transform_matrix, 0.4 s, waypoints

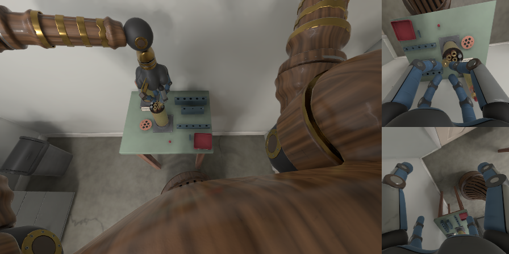R 108 -751 427, 0 0 -100, 0 100 0, 195, tips 0 -110 179, 109 0 179, 0 109 179, -109 0 179. L 534 -42 285, -1 0 -100, -27 96 0, 32, tips 0 26 179, 25 0 179, 0 -26 179, -25 0 179. Base. Camera 94 -26 828, 39 -16 -91, -37 -93 0
right matrix: -1.000 0.000 -0.002 0.108 0.000 1.000 0.002 -0.751 0.002 0.002 -1.000 0.427; gripper: 0.195; thumb: 0.000 -0.110 0.179; index: 0.109 0.000 0.179; middle: 0.000 0.109 0.179; ring: -0.109 0.000 0.179
left matrix: -0.963 -0.270 -0.006 0.534 -0.270 0.963 -0.003 -0.042 0.007 -0.001 -1.000 0.285; gripper: 0.032; thumb: 0.000 0.026 0.179; index: 0.025 0.000 0.179; middle: 0.000 -0.026 0.179; ring: -0.025 0.000 0.179
base: 0.000 0.000 0.000

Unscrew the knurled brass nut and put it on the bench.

right matrix: -1.000 0.000 -0.001 0.108 0.000 1.000 0.002 -0.751 0.001 0.002 -1.000 0.427
left matrix: -0.963 -0.270 -0.006 0.531 -0.270 0.963 -0.003 -0.040 0.007 -0.001 -1.000 0.242; ring: -0.026 0.000 0.179
